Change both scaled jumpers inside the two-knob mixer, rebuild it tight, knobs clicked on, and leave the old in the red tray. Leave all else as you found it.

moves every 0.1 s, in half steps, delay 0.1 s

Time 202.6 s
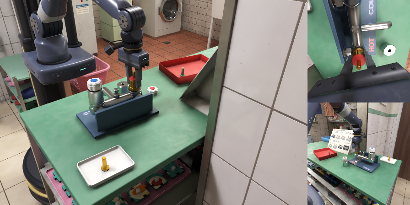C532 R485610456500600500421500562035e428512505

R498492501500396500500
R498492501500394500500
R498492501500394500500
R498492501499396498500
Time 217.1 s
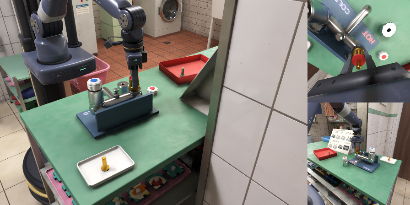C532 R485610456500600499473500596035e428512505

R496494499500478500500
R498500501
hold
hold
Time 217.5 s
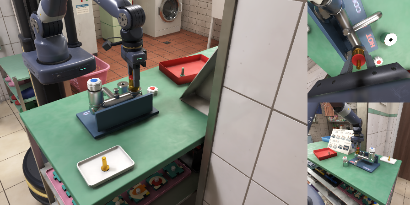C532 R485609456500600500456500590035e427512505

hold
R497478503
R499458502
R501448502500504500500
R505454505500510500500
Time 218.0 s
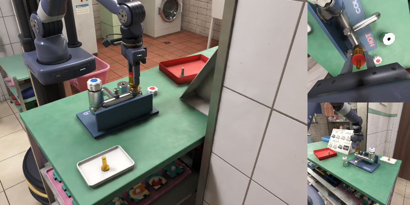C532 R485605456500600499456500590035e426510506

R518474514500520500500
R529496521500530500500
R533512522502534499500
R531516521502536499500
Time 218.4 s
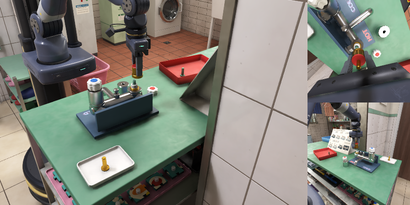C532 R489600459500600499469500595035e427510508

R528520517500536500500
R526520518500536500500
R524522518500536500500
R523522516499536498500
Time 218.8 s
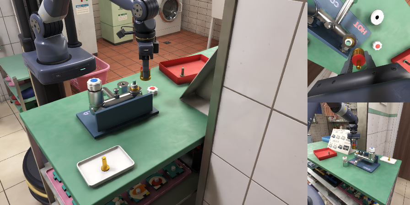C532 R496604463499600500496500600035e432513508

R523522516499536498500
R521524515500536500500
R518524514500536500500
R518526514500536500500
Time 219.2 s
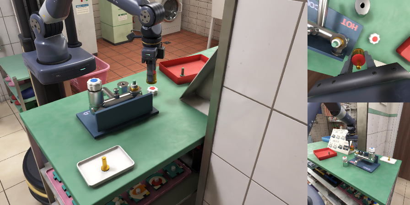C532 R501610466500600500523500597035e436517508

R518526514500536500500
R518528514500536500500
R516530512499536498500
R516532512499536498500
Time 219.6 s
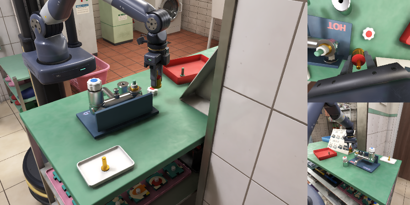C532 R506617469500600500552500586035e441522509

R513534511500536500500
R511536509500536500500
R508542506500536500500
R505542505500532500500
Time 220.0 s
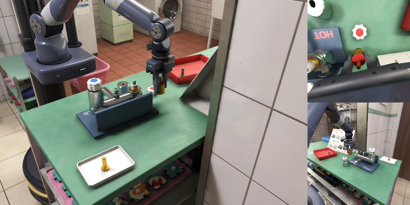C532 R509626471500600500573500568035e446527508

R501534504499520498500
R499526502499508498500
R496516501
R498506499
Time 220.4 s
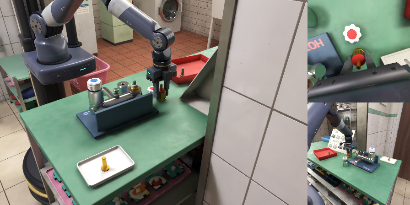C532 R510633472500600500581500558035e447529507

hold
hold
R498500501500500500512
hold
hold
